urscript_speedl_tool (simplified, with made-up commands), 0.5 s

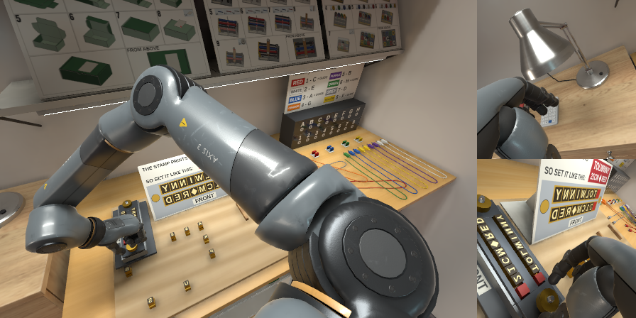R -296 551 335, 0 100 0, 65 0 76, 21, tips 17 21 123, 26 72 125, 6 43 75, -13 40 67. L -534 191 79, 0 100 0, 78 0 -63, 96, tips 17 13 122, 29 -106 123, 6 -107 125, -18 -107 121. Base. Head -51 38. Camera 1493, 0 61 79, 100 0 0

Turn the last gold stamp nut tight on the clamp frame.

right: speedl(in_tool([0.004, 0.005, 0.005, 0.00, 0.00, -2.08]), a=5)
right: rq_move(199)
right: set_thumb([0.000, 0.000, 0.000])
right: set_index([0.000, 0.000, 0.000])
right: set_middle([0.000, 0.000, 0.000])
right: set_ring([0.000, 0.000, 0.000])
left: speedl(in_tool([0.000, 0.000, 0.000, 0.00, 0.00, 0.00]), a=5)
left: rq_move(0)
left: set_thumb([0.000, 0.000, 0.000])
left: set_index([0.000, 0.000, 0.000])
left: set_middle([0.000, 0.000, 0.000])
left: set_ring([0.000, 0.000, 0.000])
set_base([0.000, 0.000, 0.000])
set_head([0.00, 0.00])
